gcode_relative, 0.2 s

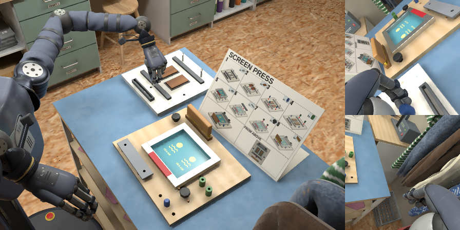R 362 -200 1199, 0 0 -100, 100 0 0, 96, tips 15 -12 123, 21 106 124, 4 106 125, -13 107 122, -28 104 102. L 410 536 949, 0 -1 -100, -65 76 -1, 14, tips 14 -31 124, 24 -59 126, 6 -60 125, -10 -42 59, -22 -40 53. Base. Camera 659 -585 1933, -10 68 -72, 99 15 0

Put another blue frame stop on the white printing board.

T2 G91 G1 X-12.7 Y14.8 Z-14.3 A0.2 B0.0 C-2.0 S0.0
